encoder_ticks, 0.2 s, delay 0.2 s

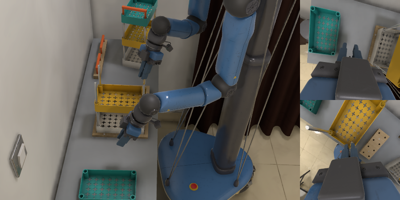R joints -45 -5 127 -4 -98 8, 361 42 251, 33 23 -92, 58 -82 0, 8. L joints 18 -7 109 13 -77 -27, 478 299 152, 46 -7 -89, -15 -99 0, 22. Torso joints 781. Base. Camera 532 1216 1264, -12 -71 -70, -99 14 3
1538,1986,3493,2004,931,2141,8,2258,1970,3286,2191,1167,1737,22,781,0,0,2048

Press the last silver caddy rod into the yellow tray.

1536,1984,3491,1998,939,2141,22,2258,1970,3286,2191,1167,1737,22,781,0,0,2048
